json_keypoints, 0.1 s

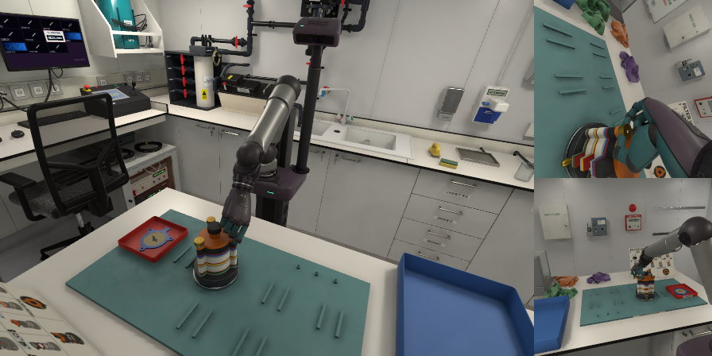R 610 170 162, 18 -28 -94, 83 56 -1, 7, tips 18 31 106, 18 63 107, 6 44 65, -10 41 58, -21 40 52. Base. Camera 1087 473 661, -81 -35 -47, -43 90 6
{"arm": {"points": [587.9, 203.9, 275.3, 598.3, 162.4, 162.3, 620.8, 177.5, 162.1], "thumb": [18.1, 31.5, 105.6], "index": [17.9, 63.4, 107.4], "middle": [6.5, 43.8, 64.9], "ring": [-9.6, 41.0, 57.6], "little": [-21.2, 39.9, 52.2]}, "base": [0.0, 0.0, 0.000]}

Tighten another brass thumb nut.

{"arm": {"points": [595.6, 206.6, 276.9, 600.5, 164.0, 164.4, 619.2, 171.1, 164.3], "thumb": [20.7, 54.5, 91.7], "index": [22.7, 38.4, 92.4], "middle": [6.5, 44.8, 63.5], "ring": [-10.4, 41.3, 56.8], "little": [-21.1, 40.9, 51.4]}}
